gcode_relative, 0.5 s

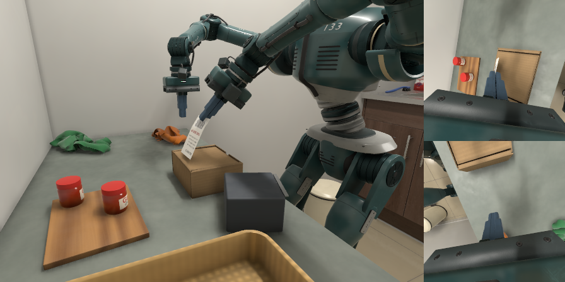R 473 -200 157, 0 0 -100, 100 0 0, 0. L 473 2 182, 54 -32 -78, -82 1 -58, 0. Base. Camera 715 607 313, -38 -88 -29, -92 40 -1

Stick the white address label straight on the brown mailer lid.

T1 G91 G1 X21.8 Y65.8 Z-16.2
T2 G91 G1 X-21.2 Y-0.2 Z-28.9 A0.3 B0.3 C0.0 S0.0
